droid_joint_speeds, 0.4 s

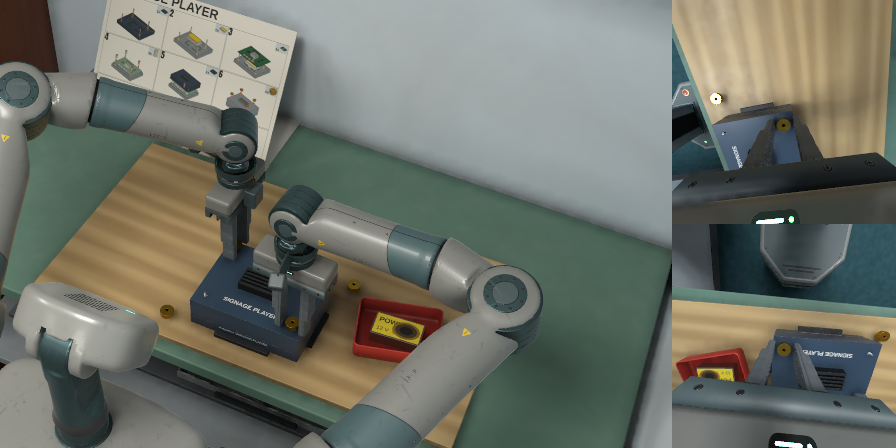R joints 107 28 -95 117 -76 86 -90, 501 -81 893, 0 0 -100, 5 100 0, 34. L joints 118 21 -117 95 -64 73 152, 616 86 892, 0 0 -100, 100 -3 0, 34. Torso joints 541. Base. Camera -455 -482 2214, 65 23 -72, 40 -91 7

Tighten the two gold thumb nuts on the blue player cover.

[0.00, 0.00, 0.00, 0.00, 0.00, 0.00, 0.04, 0.90, 0.00, 0.00, 0.01, 0.01, -0.01, 0.00, -0.05, 0.90, 0.000, 0.000, 0.000, 0.000]
